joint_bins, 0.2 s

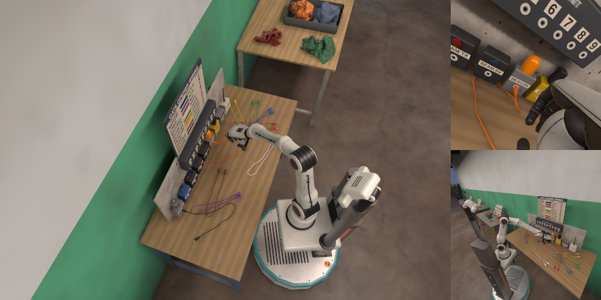R joints 62 12 116 -130 -22 125, 399 -487 97, 3 -5 -100, 77 -64 5, 14, tips 24 42 154, 24 92 156, 9 62 105, -14 57 94, -30 56 85. Torso joints 466. Base. Camera 426 547 1819, 2 -50 -87, -100 5 -5

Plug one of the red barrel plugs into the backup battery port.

136 137 110 125 83 107 26 128 128 128 128 128 128 128 128 128 128 128 128 128 128 128 128 128 128 128
